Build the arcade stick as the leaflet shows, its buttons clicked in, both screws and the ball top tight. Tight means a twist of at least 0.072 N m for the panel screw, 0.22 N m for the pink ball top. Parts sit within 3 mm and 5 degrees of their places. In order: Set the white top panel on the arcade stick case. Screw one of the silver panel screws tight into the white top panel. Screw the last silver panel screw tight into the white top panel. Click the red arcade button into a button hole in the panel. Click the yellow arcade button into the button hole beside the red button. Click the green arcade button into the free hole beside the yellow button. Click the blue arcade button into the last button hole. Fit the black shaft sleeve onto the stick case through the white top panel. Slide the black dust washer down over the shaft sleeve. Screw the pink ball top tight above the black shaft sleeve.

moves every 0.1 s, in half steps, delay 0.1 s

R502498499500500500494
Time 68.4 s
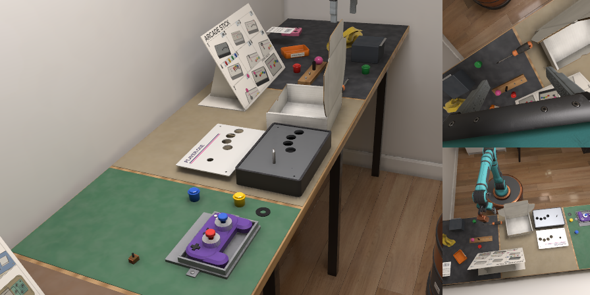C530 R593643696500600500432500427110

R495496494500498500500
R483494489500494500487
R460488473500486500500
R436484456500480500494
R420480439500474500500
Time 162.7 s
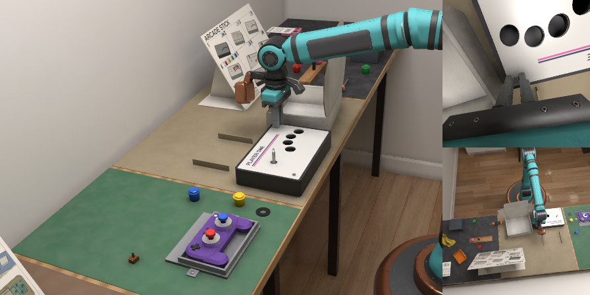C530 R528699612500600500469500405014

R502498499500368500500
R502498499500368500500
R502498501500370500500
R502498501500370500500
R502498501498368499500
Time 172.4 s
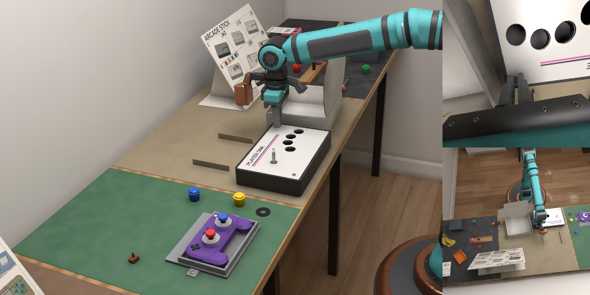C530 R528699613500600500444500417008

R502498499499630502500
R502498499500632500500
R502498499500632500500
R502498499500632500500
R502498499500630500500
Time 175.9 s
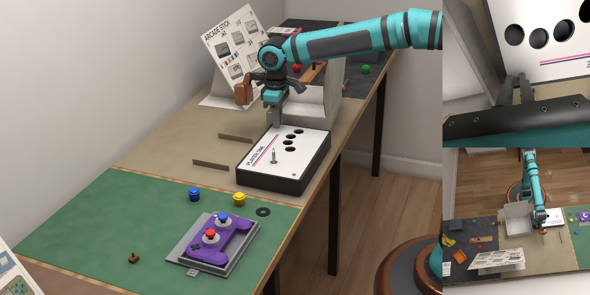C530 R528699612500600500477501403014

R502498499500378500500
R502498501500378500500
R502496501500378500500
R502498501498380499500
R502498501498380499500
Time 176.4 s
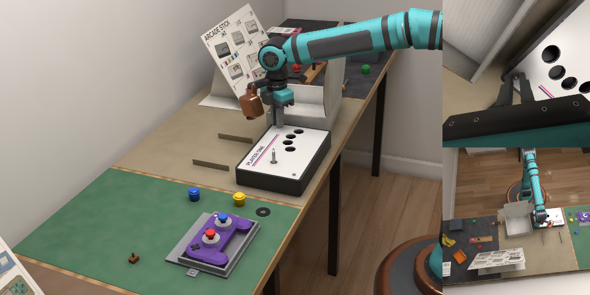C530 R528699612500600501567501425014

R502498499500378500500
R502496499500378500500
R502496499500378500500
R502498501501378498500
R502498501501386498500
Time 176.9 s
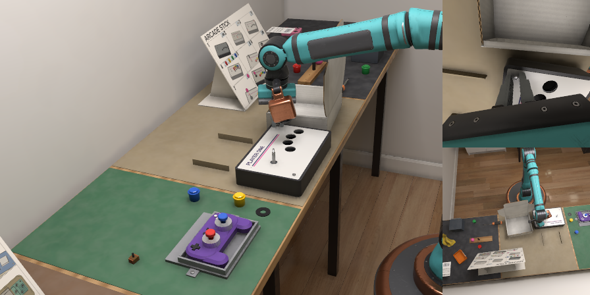C530 R528699612500600500599500512014

R502498499500422500500
R502498499500462500500
hold
R502498501500500500486
hold
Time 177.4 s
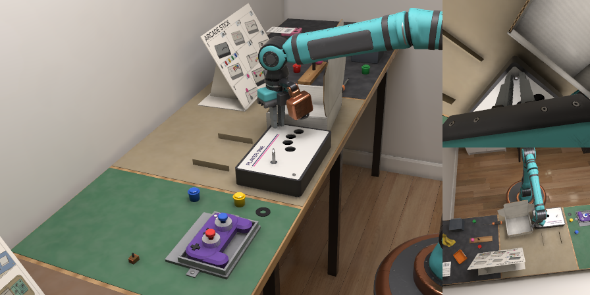C530 R528699612500600500589500545008

hold
R502498501500500500500
R502498501500508500500
R502498501500546500500
R502498501500590500500
R502498501500620500500
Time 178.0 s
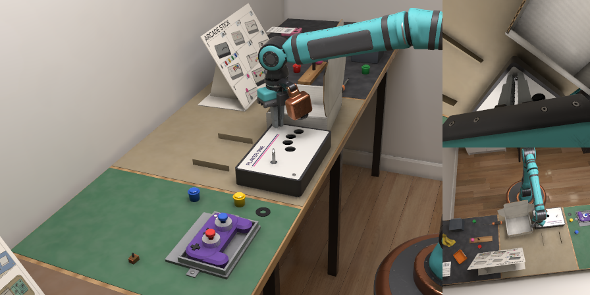C530 R528699612500600500595500531008

R502496501500630500500
R502498501502632501500
R502498501502632501500
R502498501501630502500
R502496499501630502500
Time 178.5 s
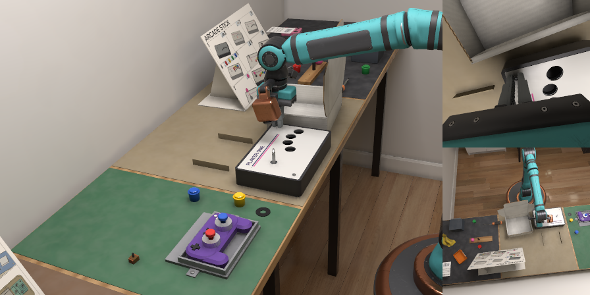C530 R528699612501600500576500435008

R502496499501632502500
R504496499500632500500
R504496499500632500500
R504496499500630500500
R504496499500632500500
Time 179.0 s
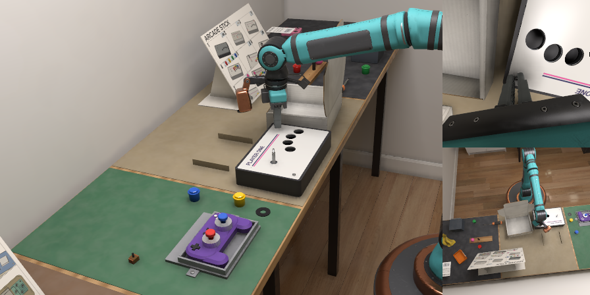C530 R528699613500600500483500401008

R502496499500632500500
R502496499500632500500
R502496499500630500500
R502496499500630500500
R502496499500632500500
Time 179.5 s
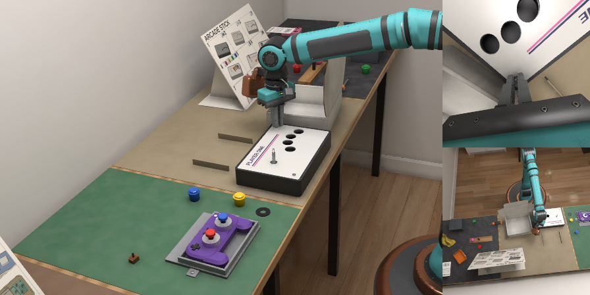C530 R528699613500600500407500464008

R502496499500632500500
R502496499500632500500
R502496499500632500500
R502496499500632500500
R501496498500632500500
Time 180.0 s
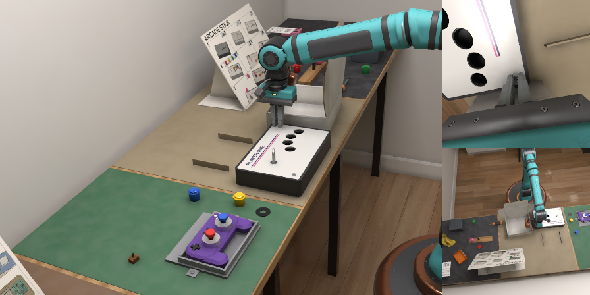C530 R528699613500600500422500563008

R501496498500624500500
R501496498500584500500
R501496498500540500500
hold
hold
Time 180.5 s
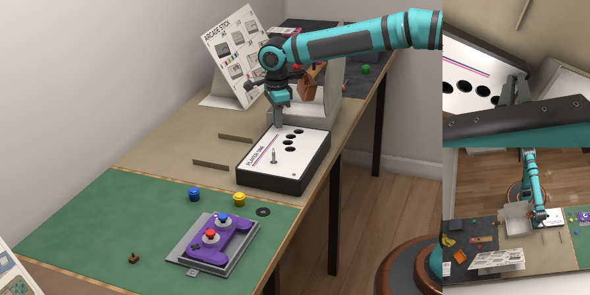C530 R528699613500600501480500598008

hold
R501496498499500502510
R501496498499500502506
hold
hold
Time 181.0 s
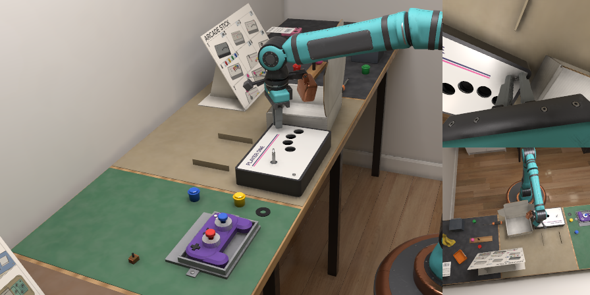C530 R528699612500600500480500598014

R502498501500474500500
R502498501500430500500
R502498501500390500500
R502498499500372500500
R502498499500370500500
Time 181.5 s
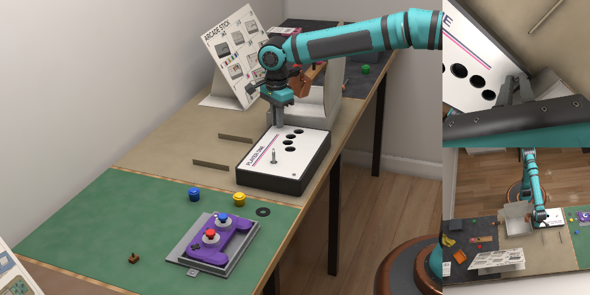C530 R528699612500600500431500573014

R502498499500370500500
R502498501500368500500
R502498501500368500500
R502496499500368500500
R502496499499370502500
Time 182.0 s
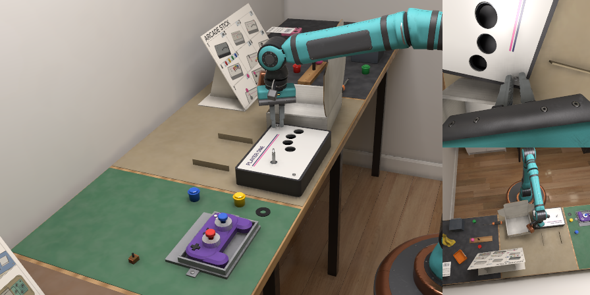C530 R528699612501600500402501478014

R502496499499368502500
R502498501499368502500
R502498501500368500500
R502498501500370500500
R502498499500370500500
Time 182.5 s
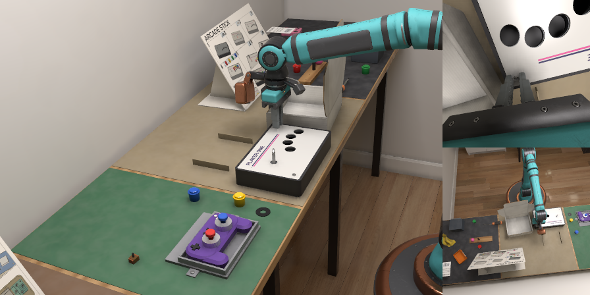C530 R528699612500600500469500405014

R502498499500368500500
R502498499500368500500
R502498501500368500500
R502498501500370500500
R504496501500370500500
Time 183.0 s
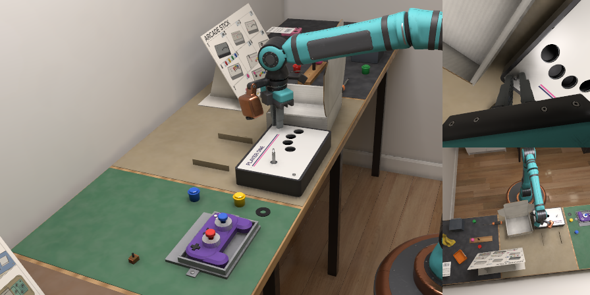C530 R528699612500600501566501425014

R502496501500370500500
R502498499500368500500
R502498499501368498500
R502498499501368498500
R502498501501394498500
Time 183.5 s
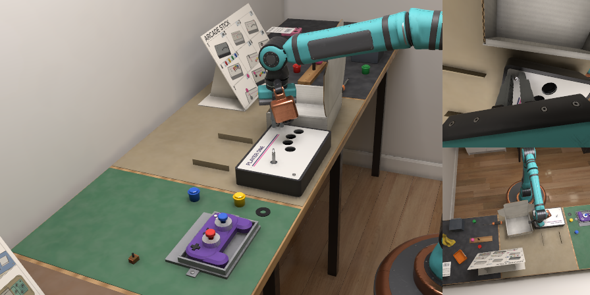C530 R528699612500600501598500519014

R502498501498438499500
hold
R502496499500496500500
R502498499500500500486
hold
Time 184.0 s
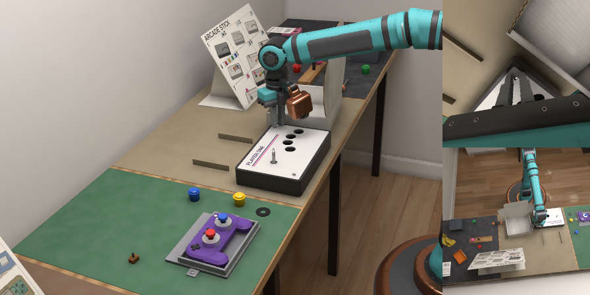C530 R528699612500600500589500545010

R502498501
hold
R502498501502526501500
R502498501502570501500
R502498501500608500500
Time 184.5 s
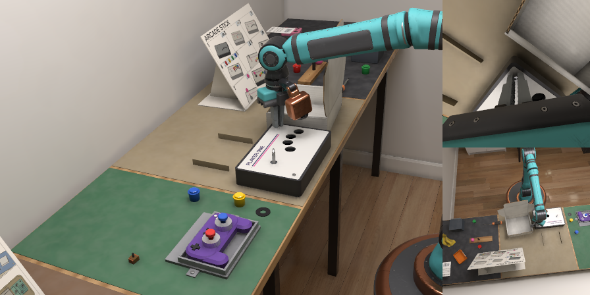C530 R528699612500600501595500530007

R502498501500626500500
R502498501499630502500
R502498501499632502500
R502498501499632502500
R502498501500632500500
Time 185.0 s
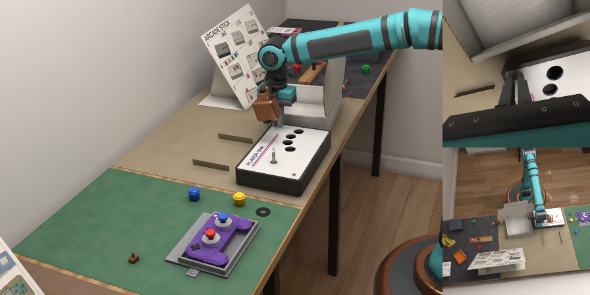C530 R528699612500600500576500435007

R504498501502632501500
R504498499502632501500
R504498499502630501500
R504498499500630500500
R504498499500632500500
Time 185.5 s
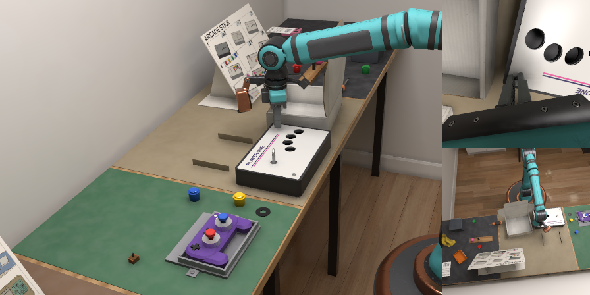C530 R528699613500600500483500402007

R504498499500632500500
R504498499500632500500
R504498499500630500500
R502498499500632500500
R503498497500632500500
